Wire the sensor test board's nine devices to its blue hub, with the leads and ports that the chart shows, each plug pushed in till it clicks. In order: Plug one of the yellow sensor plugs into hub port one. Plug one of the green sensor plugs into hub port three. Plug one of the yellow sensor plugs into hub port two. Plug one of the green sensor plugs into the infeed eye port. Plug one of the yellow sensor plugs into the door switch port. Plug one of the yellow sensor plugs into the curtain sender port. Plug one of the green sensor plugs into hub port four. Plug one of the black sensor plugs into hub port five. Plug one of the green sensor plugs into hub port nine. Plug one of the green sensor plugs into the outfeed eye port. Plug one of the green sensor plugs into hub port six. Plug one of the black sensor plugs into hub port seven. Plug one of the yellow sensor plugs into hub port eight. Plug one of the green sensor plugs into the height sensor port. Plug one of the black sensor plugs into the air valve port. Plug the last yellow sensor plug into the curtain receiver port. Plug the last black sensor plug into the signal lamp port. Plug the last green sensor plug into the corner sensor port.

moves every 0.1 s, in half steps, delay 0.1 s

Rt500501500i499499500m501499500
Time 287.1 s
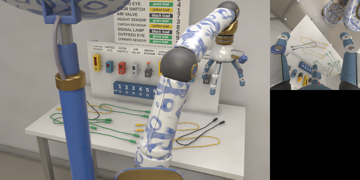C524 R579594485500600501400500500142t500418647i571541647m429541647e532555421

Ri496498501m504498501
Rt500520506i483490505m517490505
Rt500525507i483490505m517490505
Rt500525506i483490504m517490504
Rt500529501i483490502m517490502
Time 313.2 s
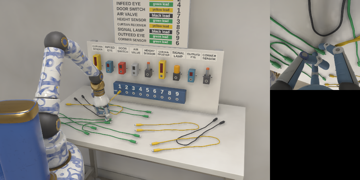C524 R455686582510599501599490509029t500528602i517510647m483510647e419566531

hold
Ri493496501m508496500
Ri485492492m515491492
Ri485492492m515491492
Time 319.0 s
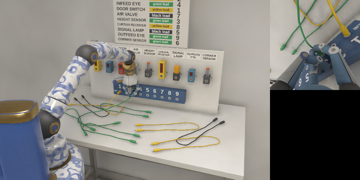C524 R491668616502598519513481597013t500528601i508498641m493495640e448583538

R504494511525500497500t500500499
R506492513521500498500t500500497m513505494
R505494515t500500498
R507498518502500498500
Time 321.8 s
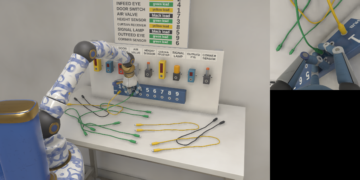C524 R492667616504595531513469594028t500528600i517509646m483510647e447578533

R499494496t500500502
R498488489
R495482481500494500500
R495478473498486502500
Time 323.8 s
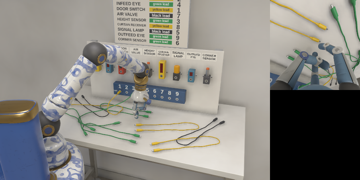C524 R503674569493600500400493502028t500528602i517510647m483509646e461574512

R501506494500488498500
hold
R500498500
hold
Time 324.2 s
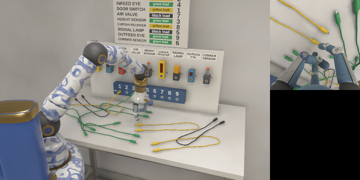C524 R504676567495600500401495491028t500528602i517510647m483509646e462574512

hold
R500500500
hold
hold
R508510500500502500500
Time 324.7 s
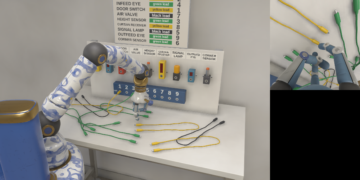C524 R504676567495600500401495491028t500528602i517510647m483509646e462574512

R518522499500504500500
R525536499500506500500
R523542498500506500500
R514536499
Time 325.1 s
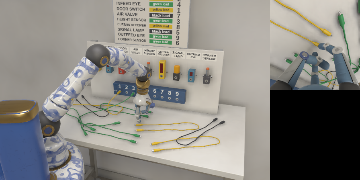C524 R506679567495600500400495493028t500528602i517510647m483509646e465577513

R506524499
R502512498
hold
R500500500
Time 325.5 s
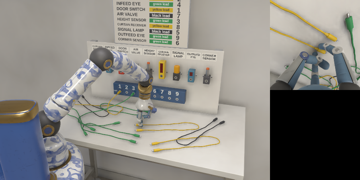C524 R509686567494600500400494495028t500528603i517510647m483509646e467580514

hold
hold
R500500500
R500502500
R500504500
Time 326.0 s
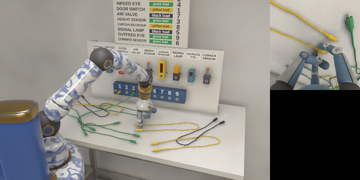C524 R509686567495600500400495495028t500528602i517510647m483509646e467580514

R500504500
R500504500
R500504500
R500500500
Ri500499499
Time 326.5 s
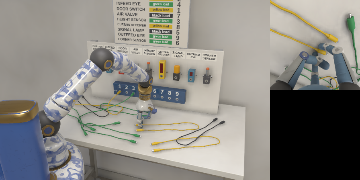C524 R509687567495600500400495495028t500528602i516510647m483509646e468580514

hold
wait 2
Ri500500501m500500501
hold
R498498500
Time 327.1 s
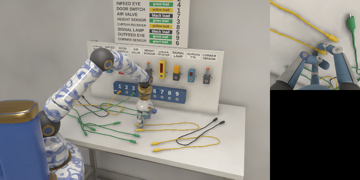C524 R509686567495600500400495495028t500528602i516509646m484509647e468580514

R498498500m500501501
hold
Rm500500499
hold
hold
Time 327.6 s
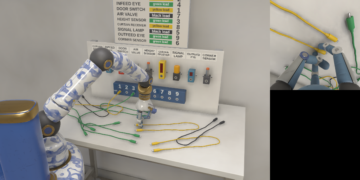C524 R509686567495600500400495495028t500528602i516509647m484509647e467580514

Ri495498500m504497500
Ri485492492m515491492
Ri485492492
Ri486492491m514492491
Ri486493490m514494490
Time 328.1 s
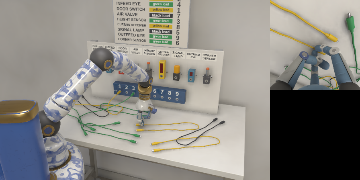C524 R509686567495600500400495495014t500528602i508503643m492502643e467580514

Ri485495490m515496490
Ri486497491m515498491
Ri486499492
Rt500500498
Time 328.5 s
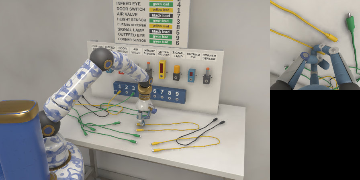C524 R509686567495600500400495495013t500528603i508500642m492500641e467580514

Rt500500497
hold
hold
R500490500
R500480500
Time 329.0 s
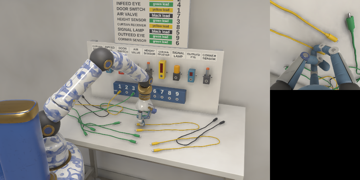C524 R509686567495600500400495495013t500528600i508500642m492500641e467580514

R498468502500506500500
R493460505500516500500
R486454512500530500500
R476452520500542500500
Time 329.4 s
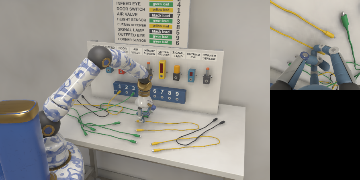C524 R508680567495600500400495500013t500528600i508500642m492500641e465577513

R463456534498554500500
R451462546500564500500
R442464558500568500500
R437466565500570502500
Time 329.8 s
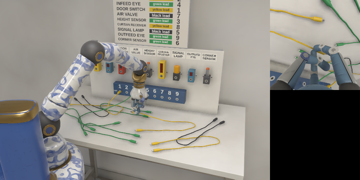C524 R501671574495600502407495537013t500528599i508500642m492500641e457572516

R434468569500570502500
R436472569500570500500
R439474566500568500500
R443478565502570500500
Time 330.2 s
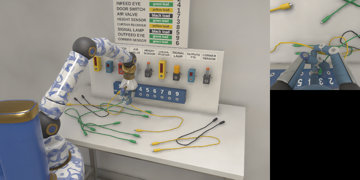C524 R488664588496600504437494577013t500528599i508500642m492500641e449571523

R448480559502570500500
R451482554502570498500
R456484551500568498500
R458484549500568500500
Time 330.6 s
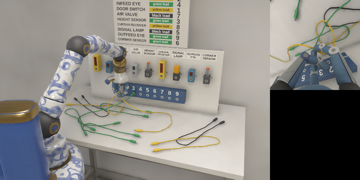C524 R476660601499600506482494598013t500528600i508500642m492500641e441571529

R467490547502562500500
R475500544502554498500
R486508540500538500500
R493514535500524500500
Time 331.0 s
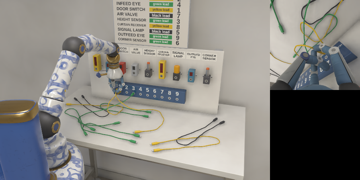C524 R469658611502600507526493596013t500528599i508500642m492500641e435574536

R501514527502512500500
R501510516
R502506509
hold
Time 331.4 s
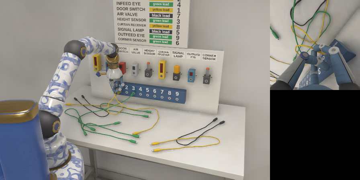C524 R469661617502600506537493593013t500528600i508500642m492501641e435579541

hold
hold
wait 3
R506504499500502500500
R516508499500504498500
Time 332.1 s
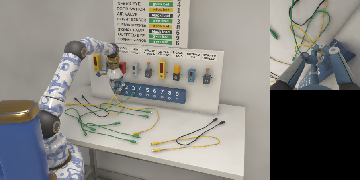C524 R469661617502600507537493593013t500528599i508500642m492501641e435579541

R527512499500506498500
R531516500500506500500
R531516500500506500500
R529514499500506500500
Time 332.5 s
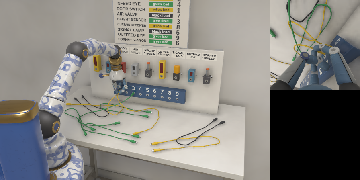C524 R474664617503600506540493591013t500528600i508500642m492501641e437581542

R522512500
R518510501500504498500
R512508502
R509506504
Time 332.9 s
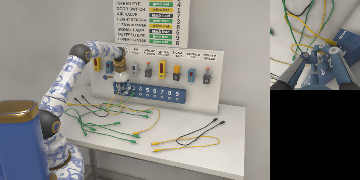C524 R478666617503600506543493590013t500528599i508500642m492501641e440584543

R509506506
R509506506
R505502507504500499500
R501498506509500498500
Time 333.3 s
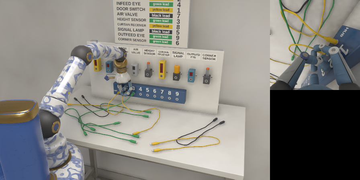C524 R481668618504600506544493590013t500528599i508499642m492500641e441586544

R499496506514500492500
R501494506518500491500
R499494506513500494500
R501496504
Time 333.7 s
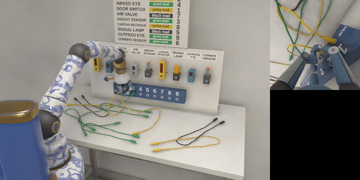C524 R481668619508599514543484589013t500528600i507497641m492498641e439581542

hold
hold
R501496506514500492500
R502496511525500488500
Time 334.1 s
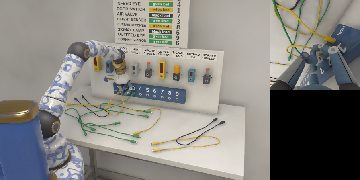C524 R481668619508598516543482588013t500528599i507496641m492498641e439580541

R502494513520500492500
R505496515t500500503
R505498517
R505498517t500500499i487507495m515505494
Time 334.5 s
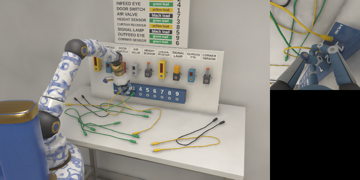C524 R481667621514595527542470586016t500528600i507493639m492495640e437576538

Ri487508497
hold
hold
R497498495
